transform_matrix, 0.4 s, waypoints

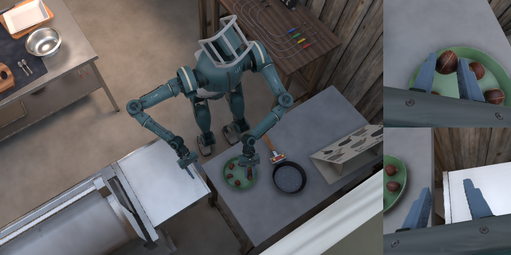R 513 -352 1018, 79 20 -58, 25 -97 -1, 46. L 623 -81 974, 70 -23 -67, -31 -95 0, 30. Base. Camera 1058 -484 2849, -40 10 -91, 37 93 -6
right matrix: 0.563 0.246 0.789 0.513 0.137 -0.969 0.204 -0.352 0.815 -0.007 -0.580 1.018; gripper: 0.046
left matrix: 0.638 -0.311 0.705 0.623 -0.206 -0.951 -0.232 -0.081 0.742 0.003 -0.670 0.974; gripper: 0.030
base: 0.000 0.000 0.000

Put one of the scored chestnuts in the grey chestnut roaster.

right matrix: 0.564 0.245 0.789 0.513 0.137 -0.969 0.204 -0.352 0.815 -0.007 -0.580 1.018
left matrix: 0.718 -0.085 0.691 0.666 -0.057 -0.996 -0.063 0.061 0.694 0.006 -0.720 0.993; gripper: 0.000
